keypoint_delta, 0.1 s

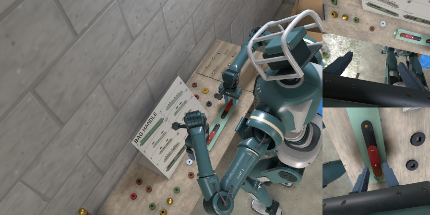R 99 1456 1004, 0 100 -1, -85 0 53, 34. L -69 1200 620, 0 100 0, 54 0 84, 110. Base. Camera 1493, -16 81 56, 98 19 0

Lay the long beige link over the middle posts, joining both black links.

R515483519500500500499500499 L500500500 B500500500
